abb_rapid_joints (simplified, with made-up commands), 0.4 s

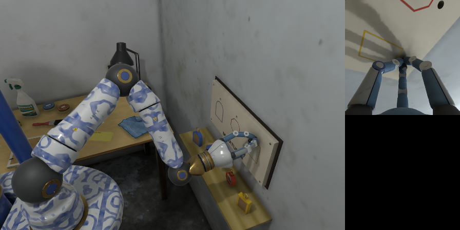R joints -55 63 -48 123 14 -86 39, 651 158 256, 94 30 16, -16 -4 99, 0, tips 0 -6 145, 8 5 146, -8 5 146. Torso joints 509. Base. Camera 394 -403 820, 1 79 -62, 100 -5 -4
MoveAbsJ [-54.7,63.1,-47.6,122.6,13.9,-86.1,39.1], v10, fine, tool0;
g_MoveTo 0.3;
Set_thumb [0.0,-5.8,144.7];
Set_index [8.1,4.9,146.3];
Set_middle [-7.6,5.0,146.4];
Set_torso [509.5];
Set_base [0.0,0.0,0.0];

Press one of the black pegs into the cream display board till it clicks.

MoveAbsJ [-54.6,63.2,-47.6,122.3,13.7,-85.8,39.0], v10, fine, tool0;
g_MoveTo 5.0;
Set_thumb [0.0,-8.7,145.1];
Set_index [9.7,5.4,146.4];
Set_middle [-9.2,5.5,146.4];
Set_base [-0.3,-0.1,0.0];
